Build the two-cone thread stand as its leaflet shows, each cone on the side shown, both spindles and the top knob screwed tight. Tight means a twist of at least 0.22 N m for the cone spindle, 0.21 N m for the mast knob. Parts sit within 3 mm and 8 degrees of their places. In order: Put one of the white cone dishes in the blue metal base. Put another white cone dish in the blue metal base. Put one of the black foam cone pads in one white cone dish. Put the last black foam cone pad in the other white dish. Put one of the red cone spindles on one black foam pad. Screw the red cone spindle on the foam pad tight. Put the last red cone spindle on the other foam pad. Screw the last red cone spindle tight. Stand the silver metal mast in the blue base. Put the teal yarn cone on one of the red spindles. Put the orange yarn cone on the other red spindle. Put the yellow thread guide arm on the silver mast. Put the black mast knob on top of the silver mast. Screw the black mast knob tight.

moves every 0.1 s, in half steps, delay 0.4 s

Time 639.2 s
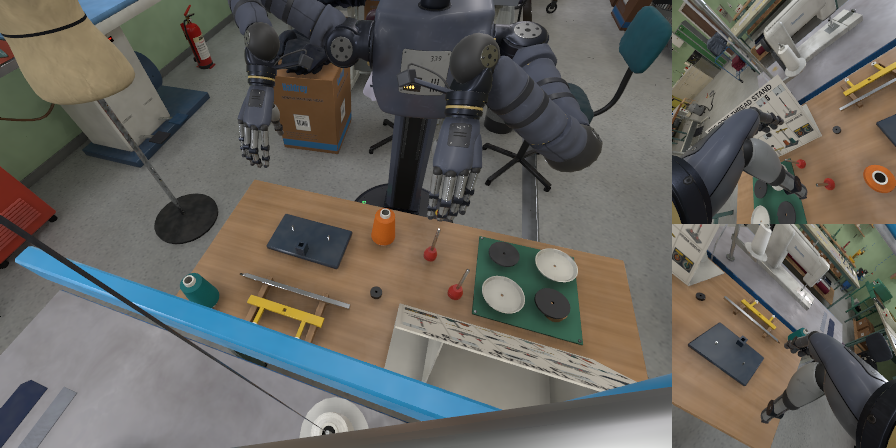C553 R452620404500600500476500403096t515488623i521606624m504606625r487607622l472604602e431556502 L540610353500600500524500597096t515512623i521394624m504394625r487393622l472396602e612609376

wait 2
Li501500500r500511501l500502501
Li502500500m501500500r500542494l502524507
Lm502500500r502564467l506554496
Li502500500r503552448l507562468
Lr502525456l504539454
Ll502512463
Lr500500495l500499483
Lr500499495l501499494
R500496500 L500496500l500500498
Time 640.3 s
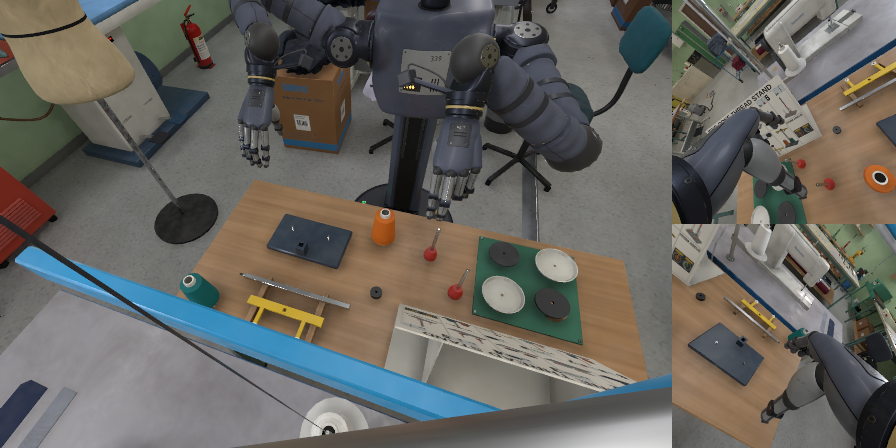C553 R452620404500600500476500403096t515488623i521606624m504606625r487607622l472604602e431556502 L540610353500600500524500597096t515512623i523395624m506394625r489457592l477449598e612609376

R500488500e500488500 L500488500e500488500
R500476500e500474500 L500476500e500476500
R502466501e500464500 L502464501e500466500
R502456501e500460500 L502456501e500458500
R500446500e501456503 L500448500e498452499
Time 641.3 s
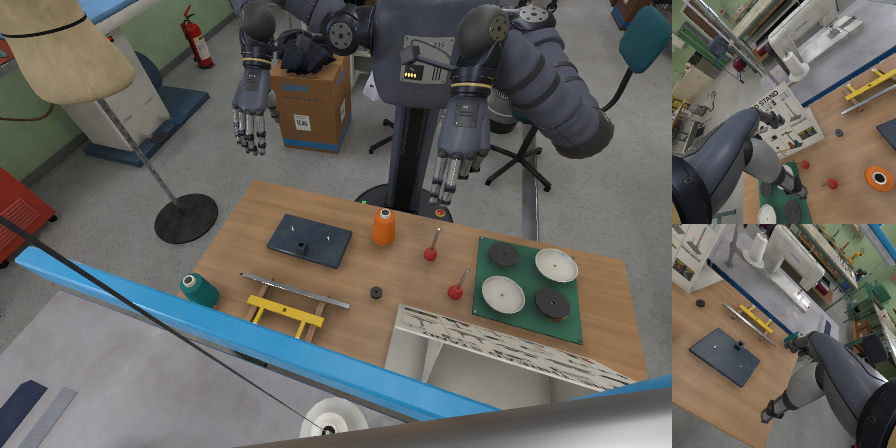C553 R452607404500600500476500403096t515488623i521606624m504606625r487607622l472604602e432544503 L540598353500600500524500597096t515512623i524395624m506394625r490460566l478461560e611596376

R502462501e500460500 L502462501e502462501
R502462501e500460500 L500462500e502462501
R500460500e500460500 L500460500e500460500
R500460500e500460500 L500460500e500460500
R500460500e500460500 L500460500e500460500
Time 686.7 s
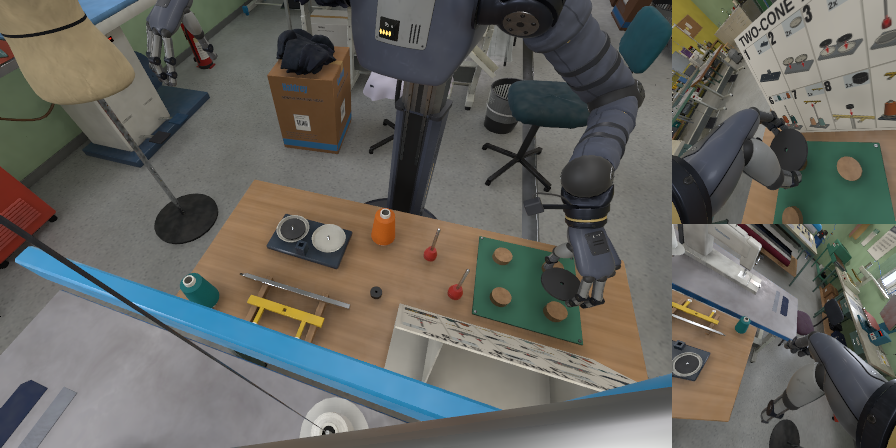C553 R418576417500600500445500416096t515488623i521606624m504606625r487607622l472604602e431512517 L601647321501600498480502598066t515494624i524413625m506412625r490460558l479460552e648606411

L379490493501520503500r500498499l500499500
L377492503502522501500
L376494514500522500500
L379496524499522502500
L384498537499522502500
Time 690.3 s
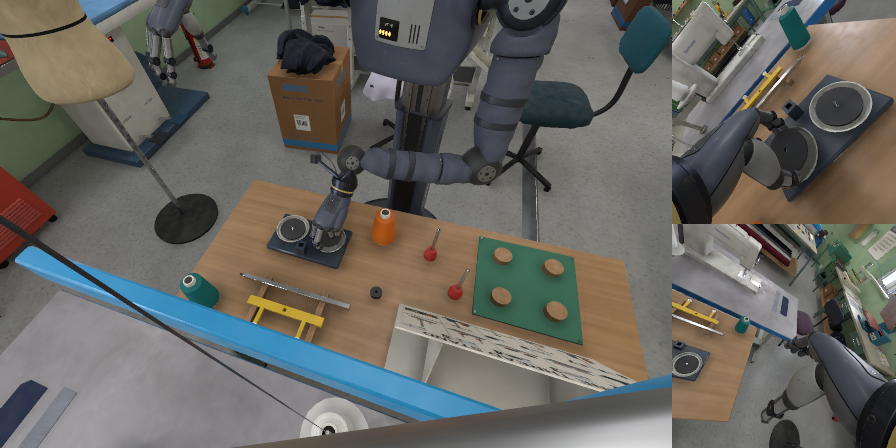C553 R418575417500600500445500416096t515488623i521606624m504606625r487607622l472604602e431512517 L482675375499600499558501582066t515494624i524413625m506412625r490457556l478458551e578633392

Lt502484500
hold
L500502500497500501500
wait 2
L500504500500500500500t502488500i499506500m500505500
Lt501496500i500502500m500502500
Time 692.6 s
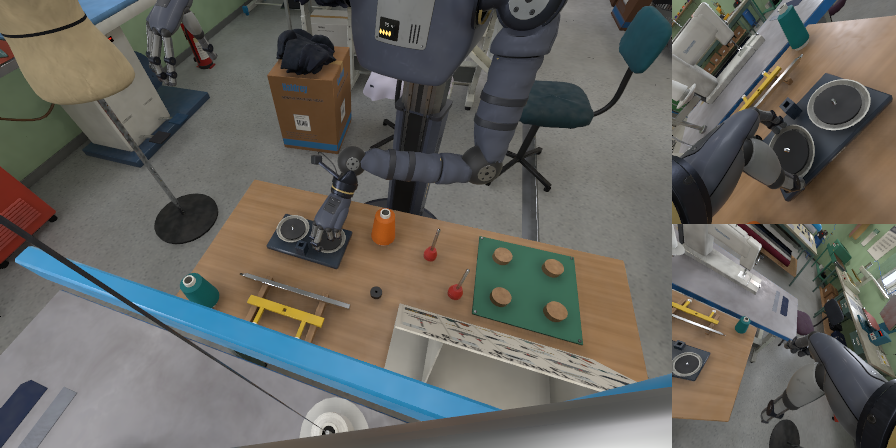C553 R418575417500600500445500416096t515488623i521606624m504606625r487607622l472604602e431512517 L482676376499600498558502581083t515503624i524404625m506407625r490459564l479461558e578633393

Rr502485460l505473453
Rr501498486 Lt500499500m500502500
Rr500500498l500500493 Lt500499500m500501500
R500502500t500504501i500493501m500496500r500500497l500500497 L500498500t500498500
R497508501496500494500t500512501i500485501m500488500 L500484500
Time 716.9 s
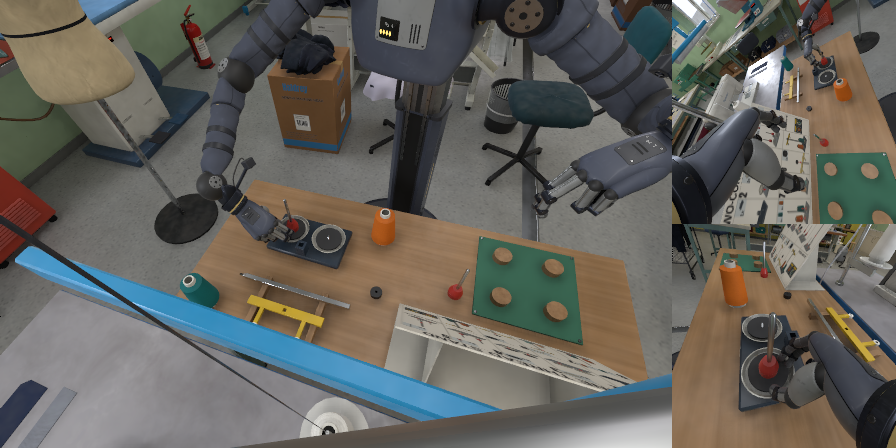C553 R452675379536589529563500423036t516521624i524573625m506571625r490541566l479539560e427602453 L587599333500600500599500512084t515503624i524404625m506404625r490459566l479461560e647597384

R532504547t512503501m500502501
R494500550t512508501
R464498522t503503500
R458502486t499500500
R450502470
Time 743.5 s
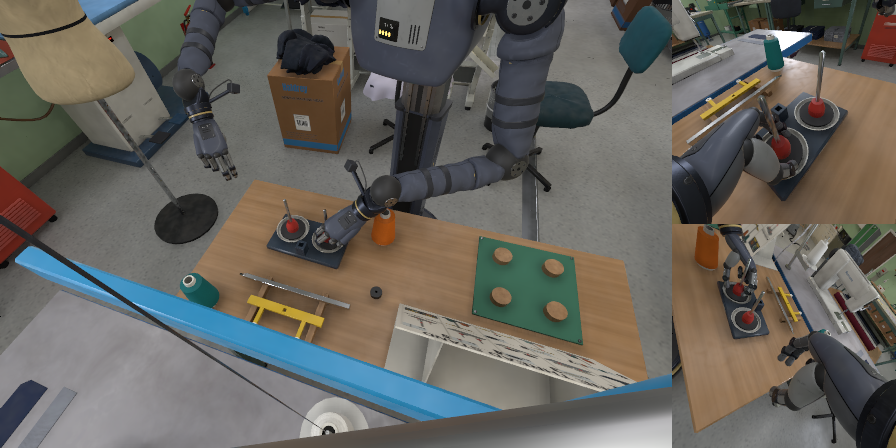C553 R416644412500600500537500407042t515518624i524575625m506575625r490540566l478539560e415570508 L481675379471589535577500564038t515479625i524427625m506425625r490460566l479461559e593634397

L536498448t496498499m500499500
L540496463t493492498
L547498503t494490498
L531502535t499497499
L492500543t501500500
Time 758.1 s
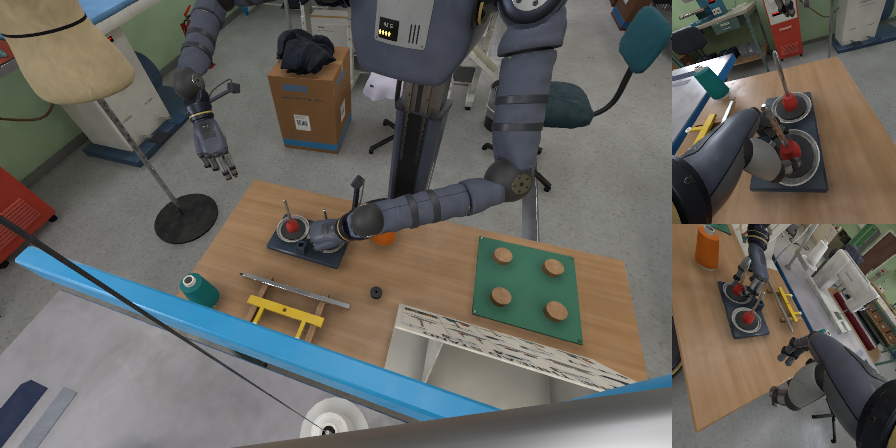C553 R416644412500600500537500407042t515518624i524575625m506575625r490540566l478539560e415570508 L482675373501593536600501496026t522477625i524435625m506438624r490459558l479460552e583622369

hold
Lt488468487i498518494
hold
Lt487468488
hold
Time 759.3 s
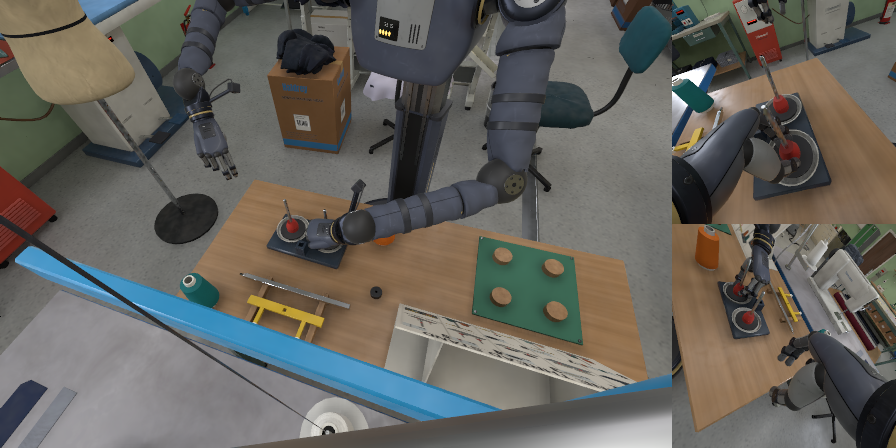C553 R416644413500600500537500407042t515518624i524575625m506575625r490540566l478539560e415570508 L482674374507593535598500480026t520477624i525435626m505436624r490457556l478459551e578620367

Lt496504500i499491500m501489501r500504504l501502505
Lt496502500i499494500m501493501r500501505l500501504
Lt496499500i499499500m501498500r500501503l500501503
Lr500499504l500501504
R501500498t500504500i500496500m500496500 L500496500l501501504
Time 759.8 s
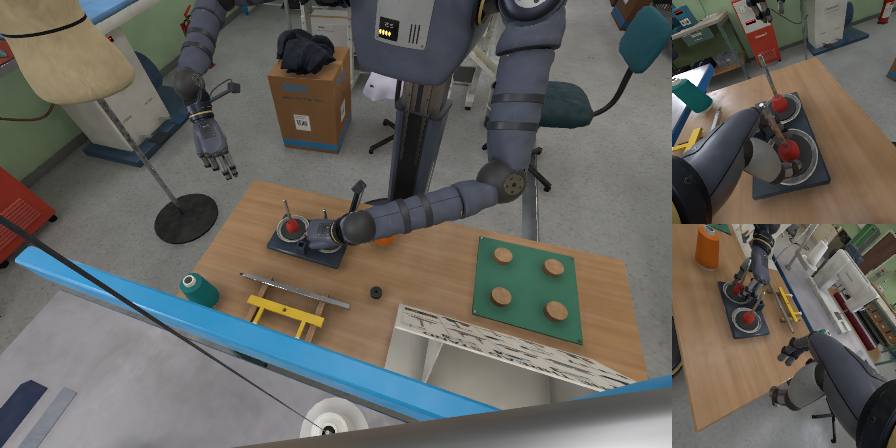C553 R416644413500600500537500407042t515518624i524575625m506575625r490540566l478539560e415570508 L482675374508593535598500479038t520482625i525428626m505429625r490457557l478459551e578620367

R508500486m500495500 L500482500t499499500r500499503l501500504
R519498467t500504500i500495500 L500464500r500500502
R533498438501506498500t500503500i500496500m500496500 L501432498
R545500417502514494500t500503500m500497500e488536436 L501404498r500501501
R548498410504520491500t500503500 L501386498r500501501e503468462
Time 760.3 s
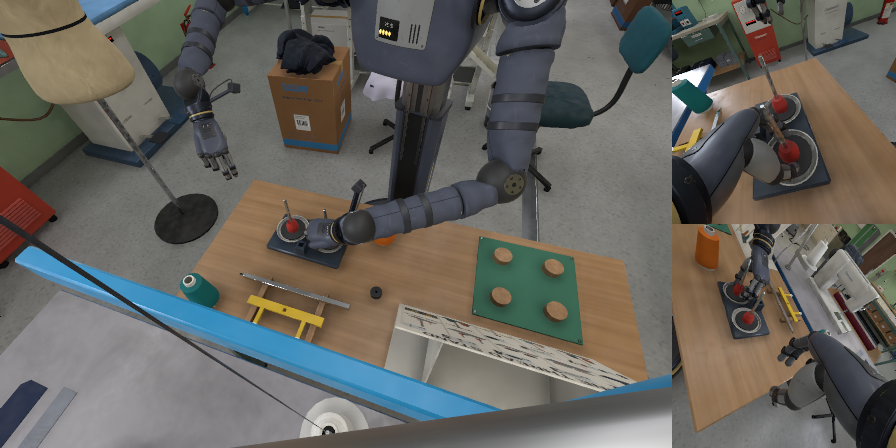C553 R416644412500600500537500407038t515520624i524573625m506573625r490540566l478539560e415570508 L482674374508593535598500479042t516482625i524425626m506425625r490459563l478461558e578620367

R548496410503526488500t500505499i499497499m500497499l501500499 L506382496
R551500409502532486500t500502500i499500500m500499500l501500500 L531400479496498500500r500501501
R551502407502534486500t500505499i499498499m500497499l500500499 L562426457491494500500
R555504398500534485500t500499501i500501501m500501501l500500501 L585454441490492502500
R560508391498536484500t500503500i500499500m500498500r500500499l500500499 L596476430488492502500
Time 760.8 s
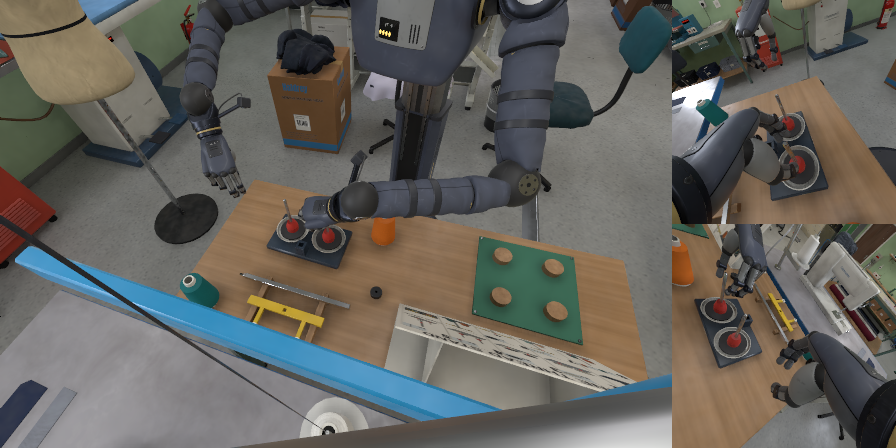C553 R428643390507600502523500403027t515525624i524567625m506568625r490540566l478539560e412580490 L483647373507594535598500479042t515481625i524425626m506425625r490459565l479461560e580613358

R561514389498534484500t500498501i501501501m500502501r500500501l500500501 L601490428487490501500
R560518391498532484500 L601494428486490503500
R557528394497530486500r500500501 L601496428486492503500
R553540403497528488500l501500500 L601500428487492501500
R543554427495522491500t500499500 L601504428487490501500
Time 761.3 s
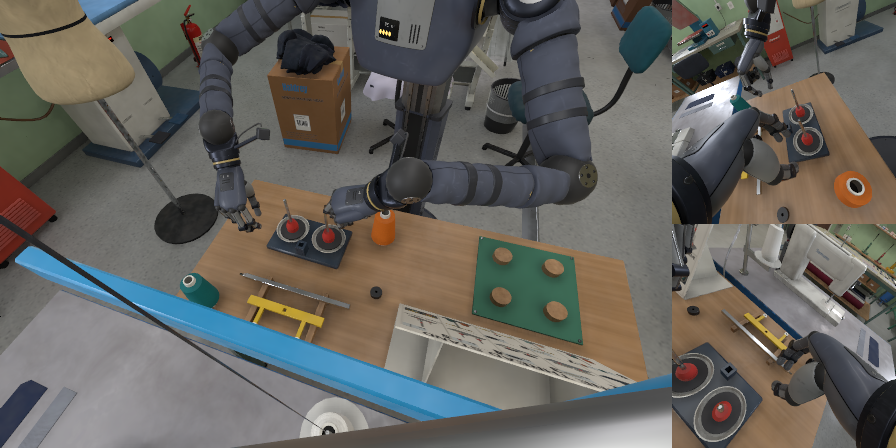C553 R443645364522598499494500400023t515528624i523567625m506566625r490540565l479539559e416590470 L502635359504597525599500486042t515481625i524425626m506425625r490460566l479461560e597607354

R528560451496516494500e544530460 L598506429485490500500
R513552475e527518477 L597510431486490498500
R503534493 L592516433486490498500
R500518500 L579524445487492499500
L560530458491494500500
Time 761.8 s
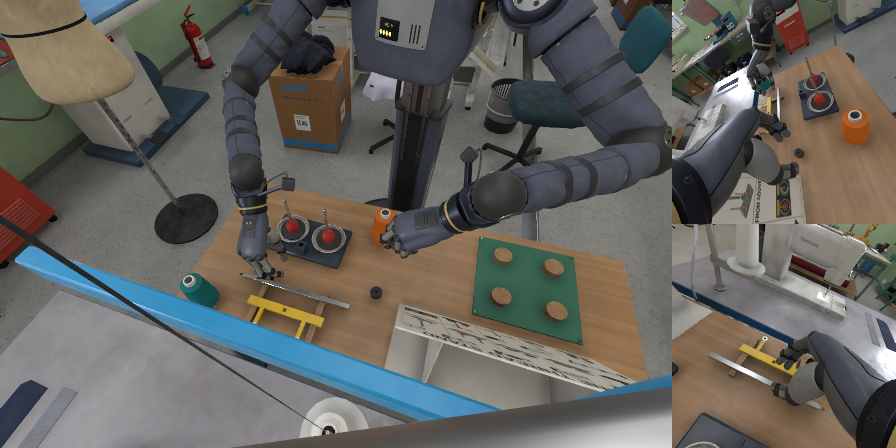C553 R458655339532594491470501405027t515526624i524568626m506568625r490540567l479539560e431603447 L531635338500599512600501495042t515481625i524425626m506425625r490460566l479461560e626595357

R499502502500502500500 L538530473
L519524486496498498500
L506514496
hold
hold
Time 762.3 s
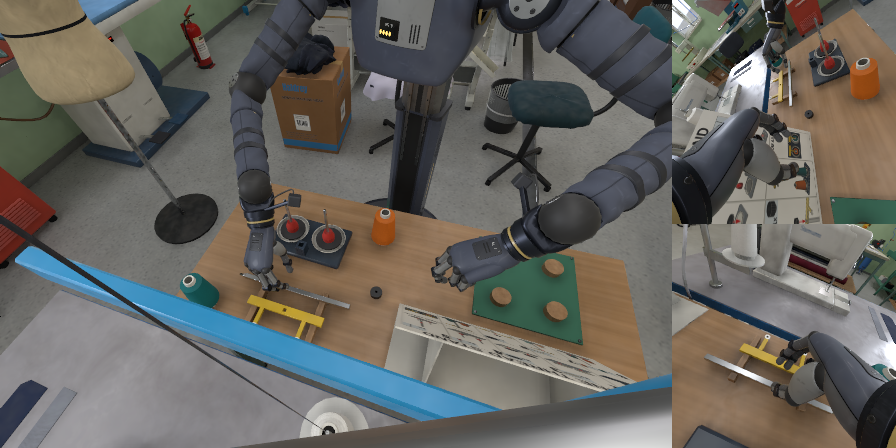C553 R459662336532594489468500405027t515526624i524568626m506568625r490540567l479539560e435605443 L552641323500600501600500503041t515481625i524425626m506425625r490460566l479461560e641582363

hold
hold
R498536499
R498572499
R502574501
R500554500497500501500t500505500i500495500m500495500
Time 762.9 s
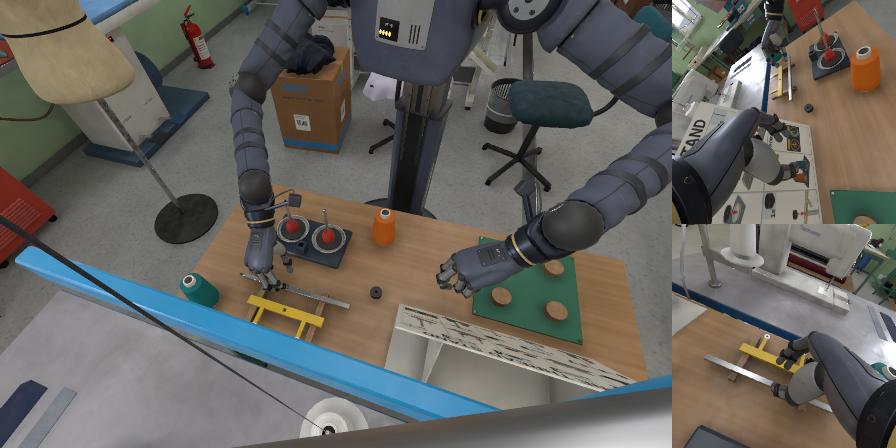C553 R459662337532594489467500406027t515526624i524568626m506568625r490540567l479539560e435606443 L554644322500600500600500503041t515481625i524425626m506425625r490460566l479461560e642582364

R502536501t500512500i500489500m500489500
R499522502t501510498i499495499m500495498r500500499l500500499
R500510500t500502500i499496500m500497500l500500499
Rt500504499i499496499m500497499
R500500500t501517494i499489497m499490497r500500498l500500498
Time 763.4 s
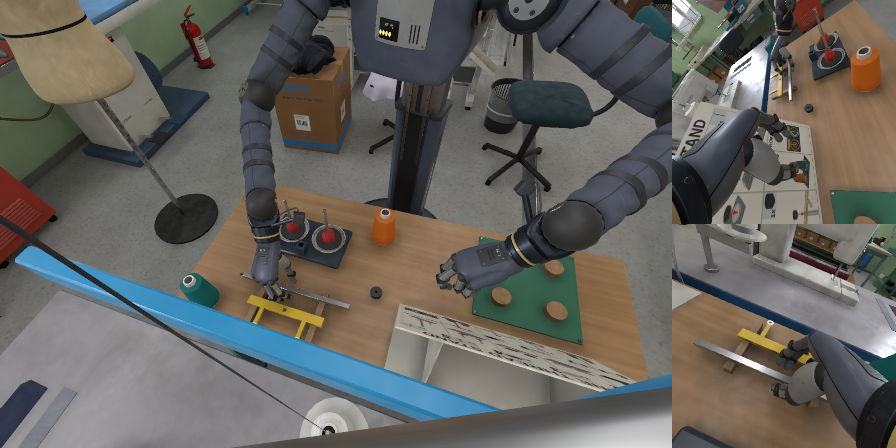C553 R459677337532594489467500406022t515528624i524565626m506566626r490540567l479539560e440610442 L554644322500600500600500503041t515481625i524425626m506425625r490460566l479461560e642582364

Rt503530486i497483493m499484492r500500497l500500497
Rt504533484i497483493m499484492l501500497
Rt504529486i497484493m499486493r500500497
Rt504527488r500500497l501501498
Rt503525489i498486494m499488494l500500498
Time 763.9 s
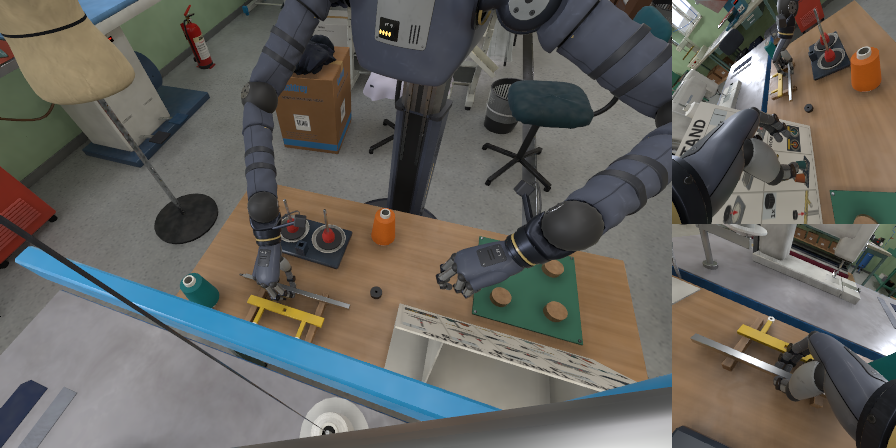C553 R459679337532594488467500406007t515536624i524558625m506558625r490540565l479539558e442611442 L554644322500600500600500503041t515481625i524425626m506425625r490460566l479461560e642582364

Rt503522491i498487495m500489495r500500497l500500498
Rt503521491i498488495m500490495l500500498
R500496500t502519493i498489496m499491496r500501497l500501498
R500482500t502517493i498490496l500501498
R503464499502498501500t502517494
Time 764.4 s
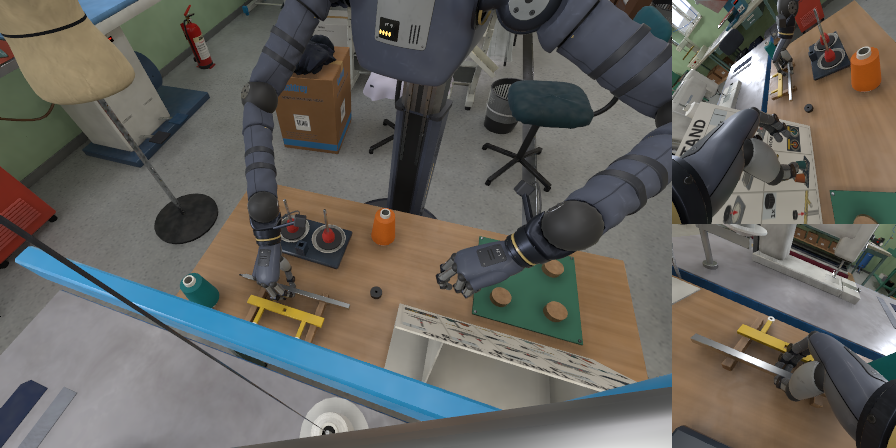C553 R459679337532594488467500406006t515537623i524558625m506558625r490540560l479540554e442611442 L554644322500600500600500503041t515481625i524425626m506425625r490460566l479461560e642582364

R518440499507488509500t502517494i498491497m500492497r500501499l500501499e479474493
R538424497511478520500m500492496e477462477
R558430497514468528500t502518493i498490496l500501499
R573444497516460533500r499501499
R579452495515458537500
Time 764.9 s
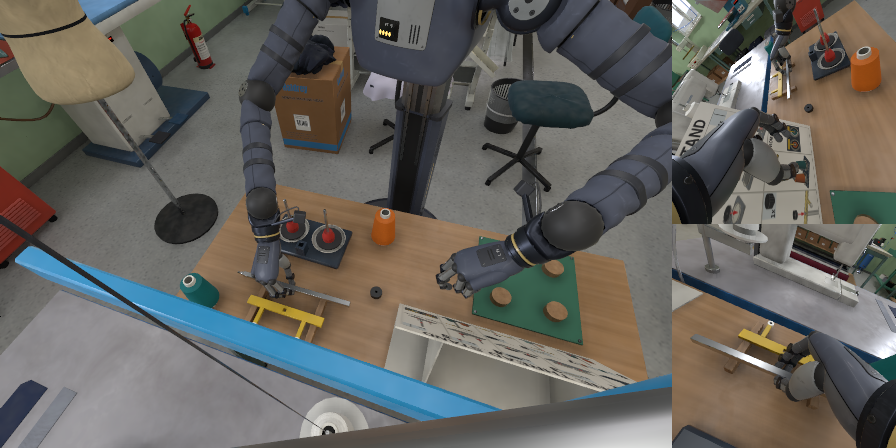C553 R459674337531595490469500405007t515536624i523558625m506558625r490541557l478541552e440610442 L553644322500600500600500503041t515481625i524425626m506425625r490460566l479461560e642582364

R578454497511458540500
R574458500508458541500
R570460504506458542500t502519493m499491496r500501500
R563462510502458540500
R555462513498458540500e518464464
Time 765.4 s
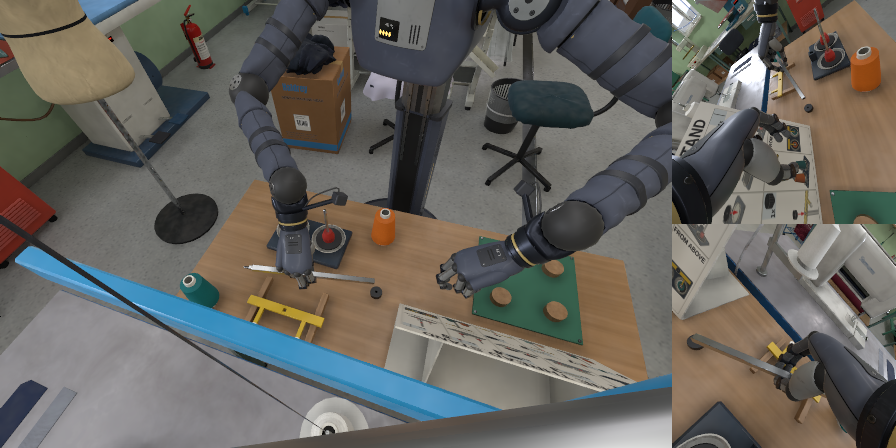C553 R476658336501600508501508400007t515536624i523558625m506558625r490542556l478542551e439600431 L554644322500600500600500503041t515481625i524425626m506425625r490460566l479461560e642582364

R544464519495458541500
R533466525491458540500
R521466531488458538500
R510466537486458537500
R499468543484460537500
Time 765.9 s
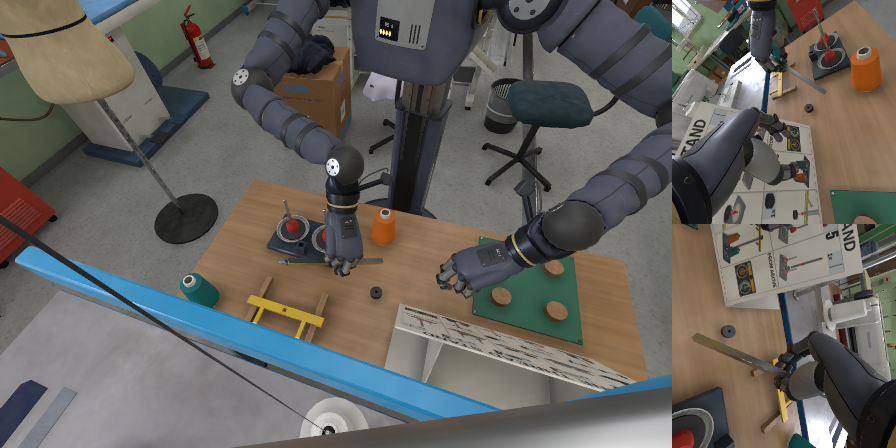C553 R492647338459591501536516408007t515536624i523558625m506558625r490543556l478542551e446591418 L554644322500600500600500503041t515481625i524425626m506425625r490460566l479461560e642582364

R490470548480460535500
R480470552477458534500e447470532
R467470556474458530500e439468545
R461474559473460527500e434474561
R457476560471460527500e435478574
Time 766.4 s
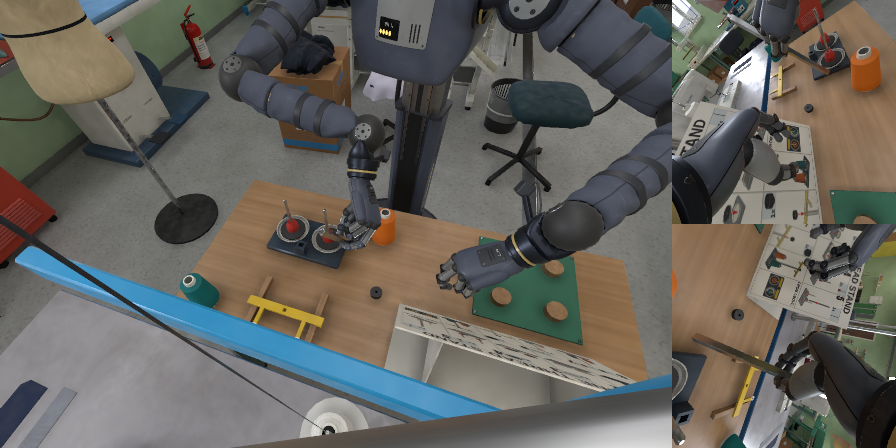C553 R494637347435569467562523425007t515536624i523558625m506558625r490543556l478542551e442584417 L554644322500600500600500503041t515481625i524425626m506425625r490460566l479461560e642582364

R458480556471462522500e438486587
R461484551471466518500e445488592
R466492544472470514500
R471498537476474511500
R476508529481480509500 L500500500
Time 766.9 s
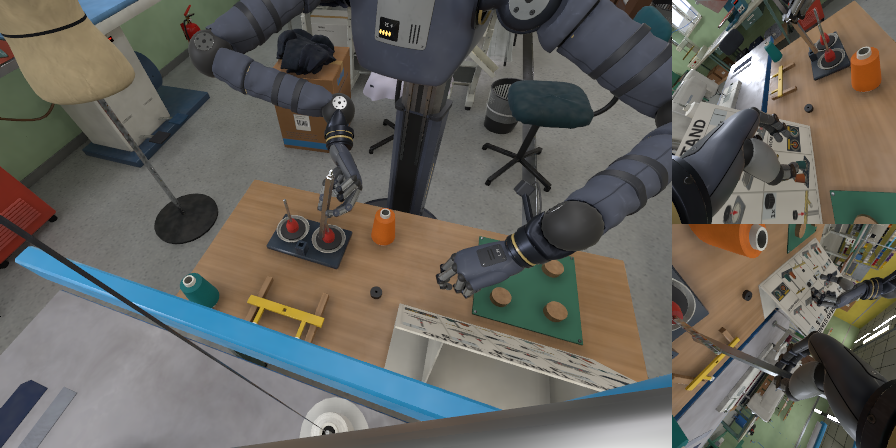C553 R485628361441536427581526447007t515536624i523558625m506558625r490543556l478542551e425577432 L554644322500600500600500503041t515481625i524425626m506425625r490460566l479461560e642582364

R483518519487486505500
R491516511492490503500
R495510507497494503500
R497504503
hold
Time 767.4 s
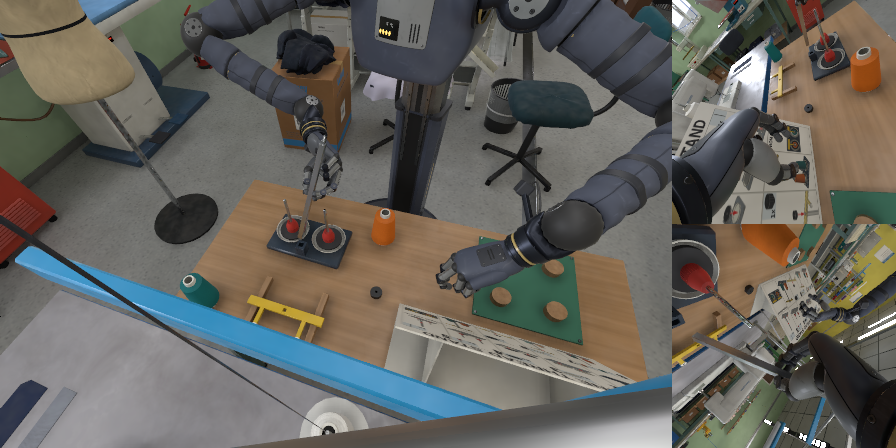C553 R477628372460511409590524464007t515536624i523558625m506558625r490543556l478542551e413577458 L553644322500600500600500503041t515481625i524425626m506425625r490460566l479461560e642582364

R500500500
hold
hold
hold
hold
R502512501498500504500
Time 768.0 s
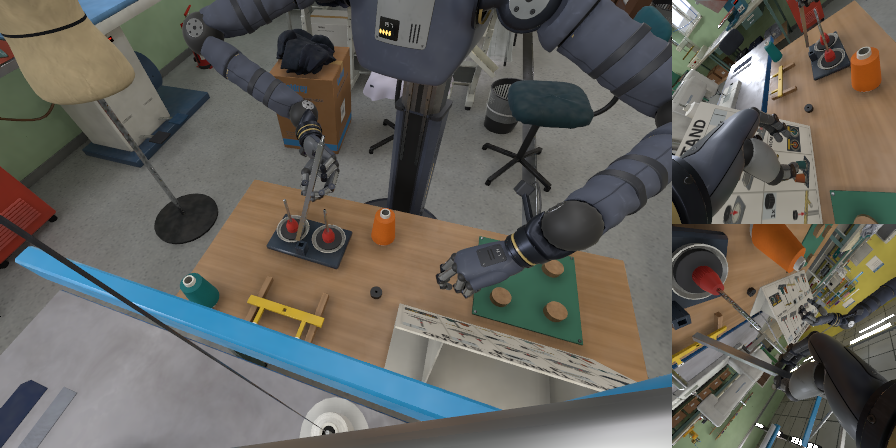C553 R476629372462510408591525466007t515536624i523558625m506558625r490543556l478542551e413577460 L553644322500600500600500503041t515481625i524425626m506425625r490460566l479461560e642582364

R502524501
R500528500498500504500
R500526500e506512492
R502518501
R504510502
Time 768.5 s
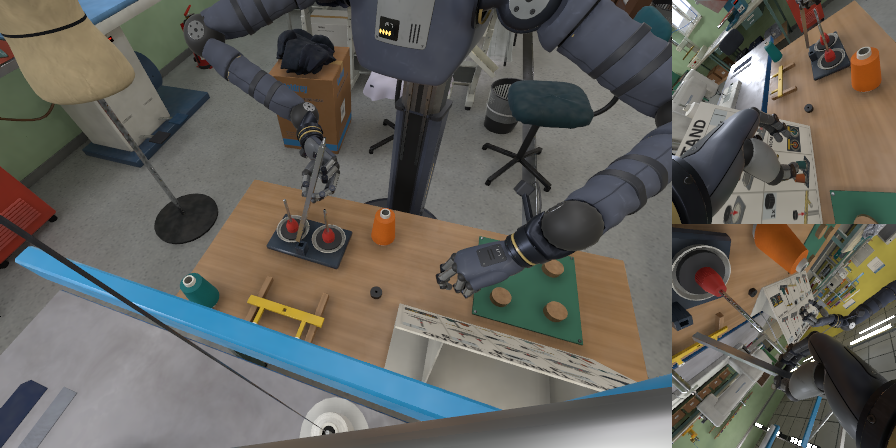C553 R477631372462508408590526466007t515536624i523558625m506558625r490543556l478542551e413578460 L553644322500600500600500503041t515481625i524425626m506425625r490460566l479461560e642582364

R506506502
R507502503
R508502506t501519493
R508502506
R507502503501500498500
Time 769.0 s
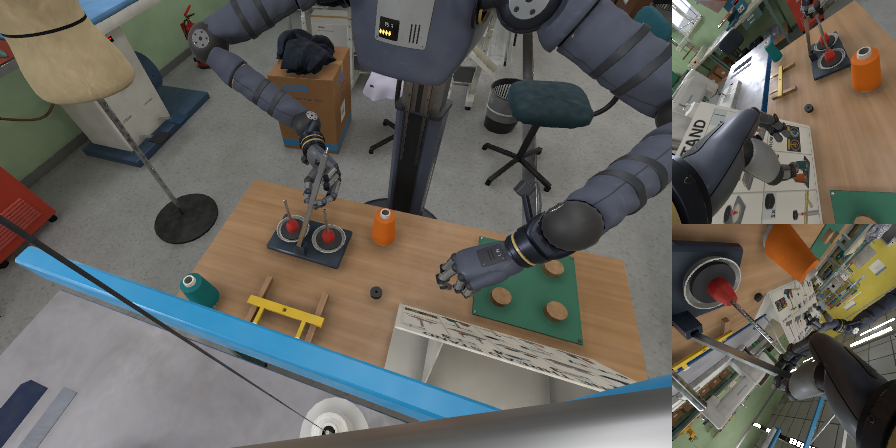C553 R477636372462507408590527465007t515536624i523558625m506558625r490543556l478542551e415582458 L553644322500600500600500503041t515481625i524425626m506425625r490460566l479461560e642582364

R504500502502500494500
R489496495506500485500
R472490488510500478500
R463490484513500475500
R460492482514500473500
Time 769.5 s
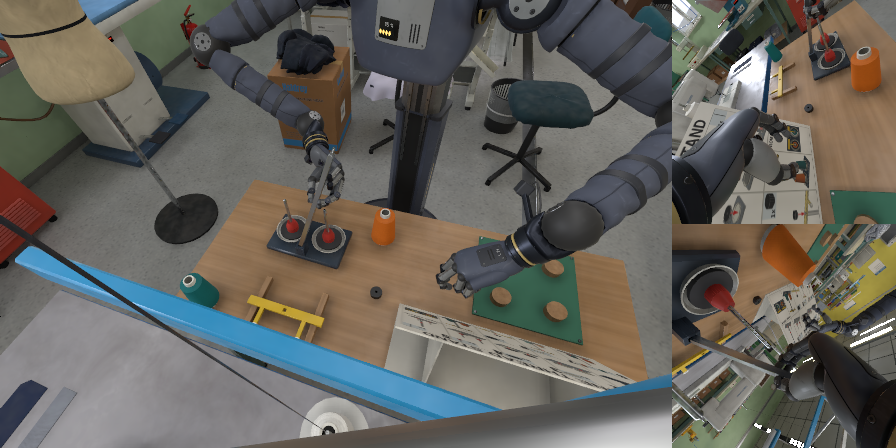C553 R479637373462508408590526465007t515536624i523558625m506558625r490543556l478542551e415583458 L553644322500600500600500503041t515481625i524425626m506425625r490460566l479461560e642582364

R456494481513500471500e488478528
R458498482510500472500e491484526
R469502486507500483500e497496518
R483506495e500504509
R494504499e501504503
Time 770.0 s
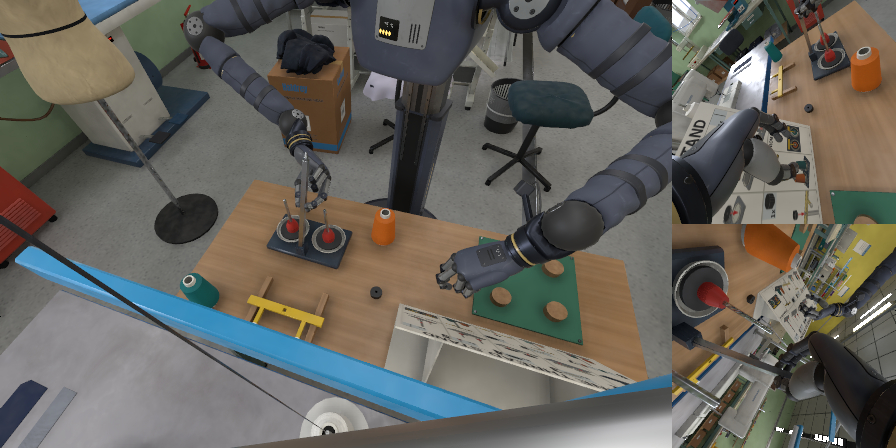C553 R469636369467528410594507467007t514536624i523558625m506558625r490543556l478542551e411577465 L553644322500600500600500503041t515481625i524425626m506425625r490460566l479461560e642582364

hold
hold
hold
hold
R500516500
